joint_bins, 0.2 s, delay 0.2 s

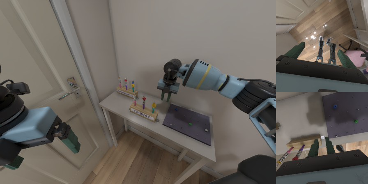R joints 112 45 -82 84 -93 95 -98, 574 -300 959, 0 0 -100, -68 -73 0, 24. L joints 154 44 -99 130 122 -87 83, 329 159 1097, 0 0 -100, 0 -100 0, 110. Torso joints 417. Base. Camera 193 -23 1339, 78 -20 -60, -25 -97 0

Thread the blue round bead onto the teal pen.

118 135 127 112 125 117 107 55 128 128 128 128 128 128 128 255 128 128 128 128
